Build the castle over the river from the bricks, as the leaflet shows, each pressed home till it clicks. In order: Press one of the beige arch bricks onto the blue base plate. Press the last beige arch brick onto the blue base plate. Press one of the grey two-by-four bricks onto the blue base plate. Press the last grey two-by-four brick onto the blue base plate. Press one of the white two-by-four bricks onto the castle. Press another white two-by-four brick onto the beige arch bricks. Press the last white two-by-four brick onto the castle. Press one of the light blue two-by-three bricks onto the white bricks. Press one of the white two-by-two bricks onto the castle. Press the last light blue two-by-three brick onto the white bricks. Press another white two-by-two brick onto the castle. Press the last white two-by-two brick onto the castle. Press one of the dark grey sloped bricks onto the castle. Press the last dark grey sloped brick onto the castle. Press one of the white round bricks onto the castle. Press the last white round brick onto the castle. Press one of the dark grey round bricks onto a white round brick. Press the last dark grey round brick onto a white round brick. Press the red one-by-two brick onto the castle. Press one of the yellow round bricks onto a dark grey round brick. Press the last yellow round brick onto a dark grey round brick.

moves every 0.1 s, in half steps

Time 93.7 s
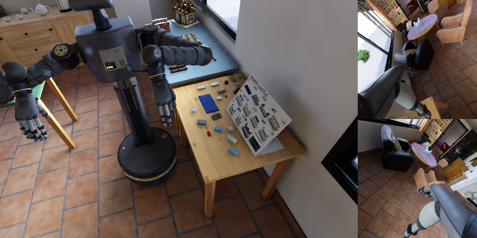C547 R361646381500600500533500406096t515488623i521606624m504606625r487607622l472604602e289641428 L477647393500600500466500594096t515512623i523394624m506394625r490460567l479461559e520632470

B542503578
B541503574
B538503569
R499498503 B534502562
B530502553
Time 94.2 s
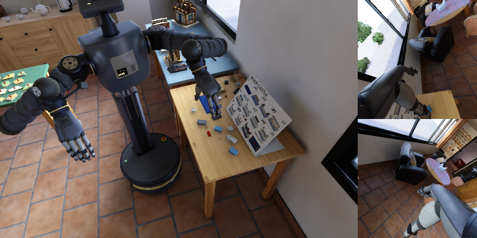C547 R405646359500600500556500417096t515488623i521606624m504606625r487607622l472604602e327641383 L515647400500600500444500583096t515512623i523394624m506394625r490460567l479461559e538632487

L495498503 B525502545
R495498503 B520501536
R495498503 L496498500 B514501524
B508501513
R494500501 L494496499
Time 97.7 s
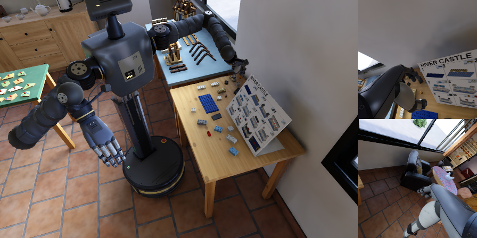C547 R431646352500600500567500426096t515488623i521606624m504606625r487607622l472604602e347641367 L572693506500600499427500432057t515489624i524418626m506417625r490460566l479461560e532631566

L497600582500458500500
L494596586500456500500
L493592587500454500500
L489588589500454500500
L484584592500452500500
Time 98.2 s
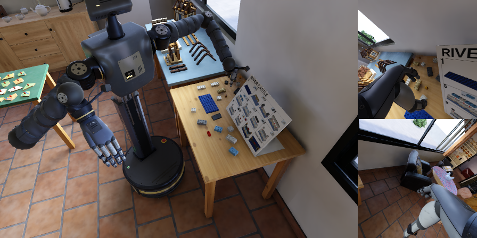C547 R431646352500600500567500426096t515488623i521606624m504606625r487607622l472604602e347641367 L570722531500600499465499406057t515489624i524418626m506417625r490460566l479461560e529632568

L481580594500450500500
L478578598501450502500
L477576599501450502500
L477574596500450500500
L480570585500456500500
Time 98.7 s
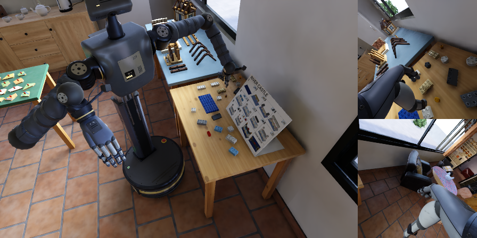C547 R431646352500600500567500426096t515488623i521606624m504606625r487607622l472604602e347641367 L565741555500600500507500400057t515489624i524418626m506417625r490460566l479461560e530635568

L483562572500464500500
L487546548502476499500
L492530526502486499500
L496514509
hold
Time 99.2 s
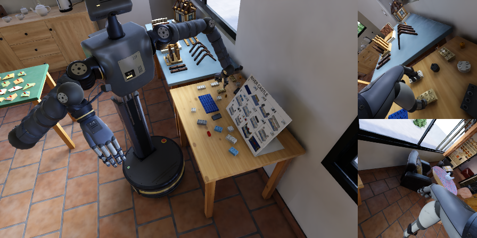C547 R431646352500600500567500426096t515488623i521606624m504606625r487607622l472604602e347641367 L562754569501600500531500405057t515489624i524418626m506417625r490460566l479461560e531640565

hold
L500482500
L498462501
L494428506
L492398510
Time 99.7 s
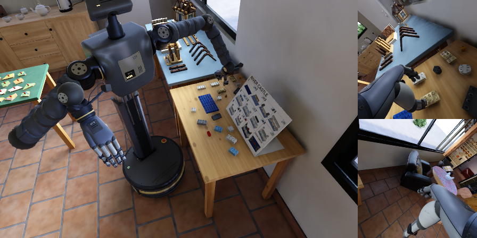C547 R431646352500600500567500426096t515488623i521606624m504606625r487607622l472604602e347641367 L562746569500600500531500405057t515489624i524418626m506417625r490460566l479461560e529634569

Re500502500 L486376516e440436566
L483366518e428440566
L483364518e424446559
L484364517e426452548
L488364515e430458539
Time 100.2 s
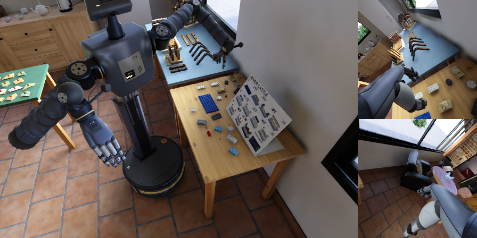C547 R431646352500600500567500426096t515488623i521606624m504606625r487607622l472604602e347641367 L558714573501600500531500405057t515489624i524418626m506417625r490460566l479461560e510618585

L488362515e435464531
L488360515e439470526
L486366516e447452514
L480384522e452426499
L476410526499500503500e455414488
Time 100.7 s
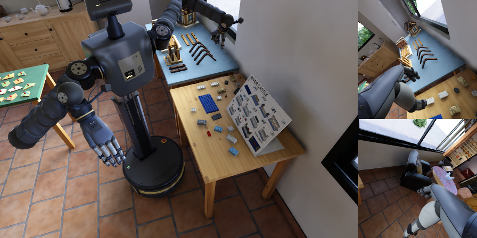C547 R431646352500600500567500426096t515488623i521606624m504606625r487607622l472604602e347641367 L554676579501600500531500405057t515489624i524418626m506417625r490460566l479461560e494605591

L480458522e469446491
L487502513e486480497
L495516508
hold
hold
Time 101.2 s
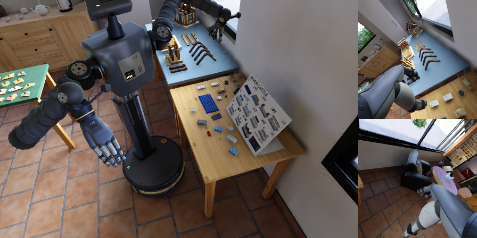C547 R431646352500600500567500426096t515488623i521606624m504606625r487607622l472604602e347641367 L551672582500600500531500405057t515489624i524418626m506417625r490460566l479461560e490598589

hold
hold
hold
B500500502
B500500507
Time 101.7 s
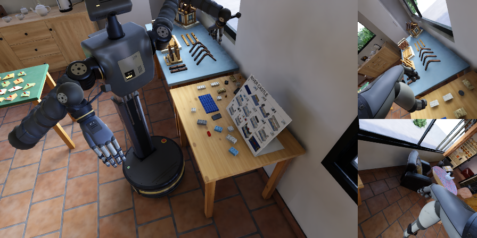C547 R431646352500600500567500426096t515488623i521606624m504606625r487607622l472604602e347641367 L550672582500600500531500405057t515489624i524418626m506417625r490460566l479461560e490598589

B500500514
L498500501 B500500522
B500500529
R501500502 L499500503 B500500536
L499500503 B500500543
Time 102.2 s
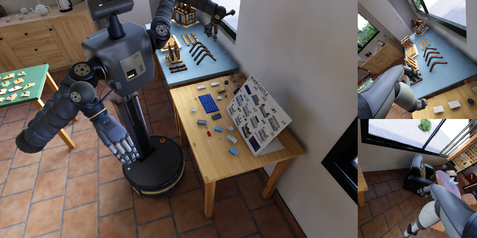C547 R441646354500600500572500431096t515488623i521606624m504606625r487607622l472604602e358641362 L543672592500600500538500408057t515489624i524418626m506417625r490460566l479461560e481598596

R503500501 B500500549
L498500501 B500500555
B500500560
B500500565
B500500570
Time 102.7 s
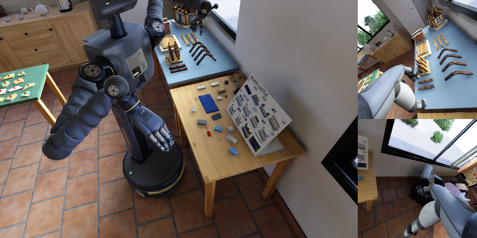C547 R469646363500600500585500447096t515488623i521606624m504606625r487607622l472604602e387641354 L520672617500600500556500417057t515489624i524418626m506417625r490460566l479461560e457598608

R501498502 L498500501500498500500 B500500574
B500500577
B500500580
B500500582
B500500584
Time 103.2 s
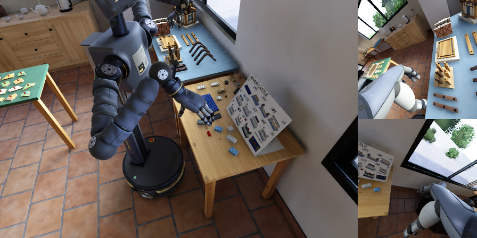C547 R507646388500600500597500476096t515488623i521606624m504606625r487607622l472604602e429641353 L476672645500600500580500440057t515489624i524418626m506417625r490460566l479461560e421598616

L498500501 B499500585
B499500585
R498500501 B500500584
B500500583
B500500582
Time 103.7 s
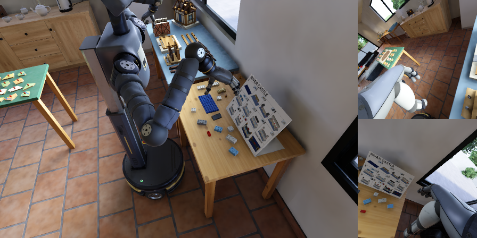C547 R535646423500600500600500507096t515488623i521606624m504606625r487607622l472604602e472641365 L425672657500600500595500467057t515489624i524418626m506417625r490460566l479461560e382598613

B500500579
B500500576
L500500500 B500500572
R499500498 B500500568
B500500562
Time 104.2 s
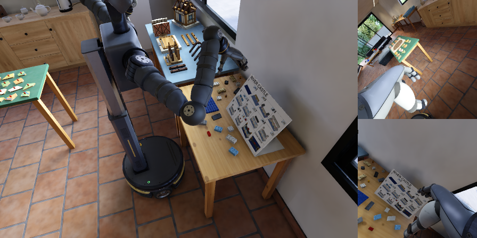C547 R549646460500600500594500535096t515488623i521606624m504606625r487607622l472604602e504641387 L378672654500600500600500495057t515489624i524418626m506417625r490460566l479461560e350598600

L502498499 B500500557
B500500552
L502500499 B500500546
R501500497 B500500539
B500500532
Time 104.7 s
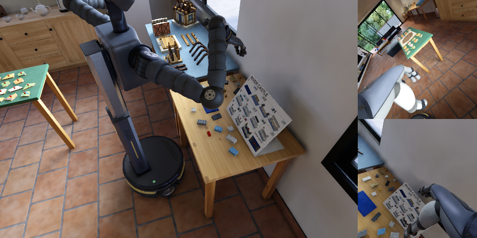C547 R553646484500600500586500550096t515488623i521606624m504606625r487607622l472604602e522641406 L351672646500600500599500512057t515489624i524418626m506417625r490460566l479461560e331598587

B500500525
L503500501 B500500518
R501500497 L504500502500502500500 B500500511
B501500504
B508500500
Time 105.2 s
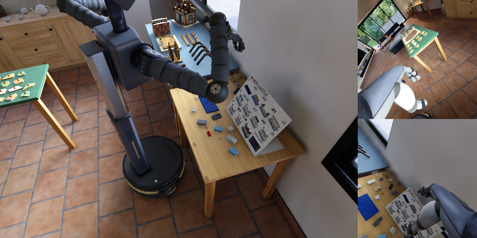C547 R553646494500600500582500557096t515488623i521606624m504606625r487607622l472604602e527641412 L340672642500600500598500519057t515489624i524418626m506417625r490460566l479461560e325598582

B517500499
B518500499
L508500505
B502500495
B499500488
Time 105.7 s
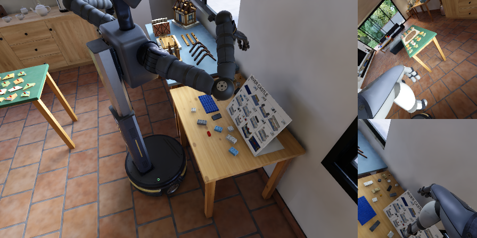C547 R560647498499600500583501556096t515488623i521606624m504606625r487607622l472604602e532641415 L347672646500600499598500518057t515489624i524418626m506417625r490460566l479461560e331598586

B499500480
L502500499 B499500472
R508504502 B500500465
B501500458
B501500451
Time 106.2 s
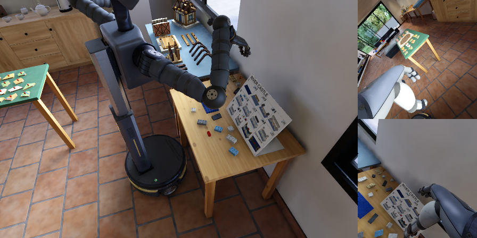C547 R558646481500600500588500547096t515488623i521606624m504606625r487607622l472604602e522641402 L364672653500600500600500507057t515489624i524418626m506417625r490460566l479461560e341598595

R495498496 L496498498 B500500445
L499498498 B499500439
R499500498 B500500434
B500500429
B500500425
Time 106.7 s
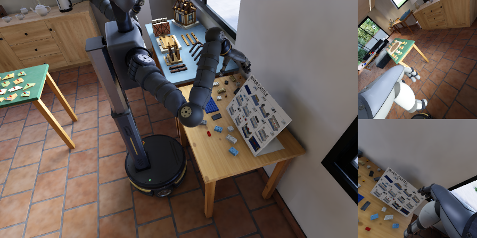C547 R550646448500600500597500525096t515488623i521606624m504606625r487607622l472604602e497641380 L401672660500600500599500484057t515489624i524418626m506417625r490460566l479461560e367598610

B500500422
B500500420
B500500418
R499500498 L500500500 B500500416
B500500415
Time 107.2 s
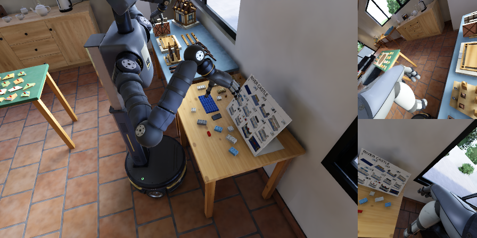C547 R529646410500600500600500495096t515488623i521606624m504606625r487607622l472604602e458641361 L451672657500600500589500455057t515489624i524418626m506417625r490460566l479461560e403598620

B500500416
B500500417
B500500419
B500500422
B500500425
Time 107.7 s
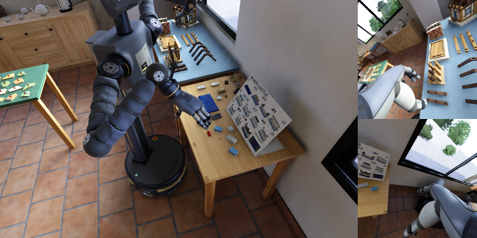C547 R498646380500600500594500465096t515488623i521606624m504606625r487607622l472604602e415641355 L499672639500600500571500430057t515489624i524418626m506417625r490460566l479461560e442598618

B500500429
B500500434
R501498502 B500500440
L498500501 B500500445
B500500451
